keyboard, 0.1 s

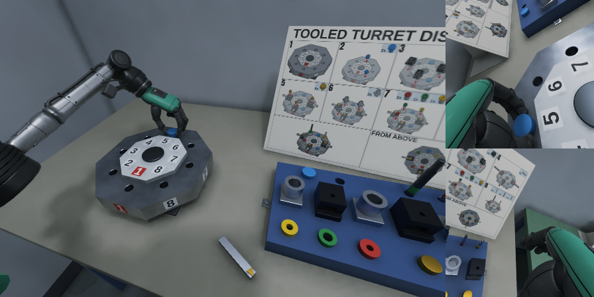R 472 76 84, -1 100 0, 67 0 74, 96, tips 15 -12 123, 21 106 124, 4 106 125, -13 107 122, -28 104 102. L -173 332 487, 0 100 0, -100 0 4, 26, tips 15 -25 124, 23 -65 126, 6 -66 126, -11 -43 56, -22 -42 51. Base. Head 17 32. Camera 383, -3 65 76, 100 5 0

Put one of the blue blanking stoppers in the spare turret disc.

L> f2 x15
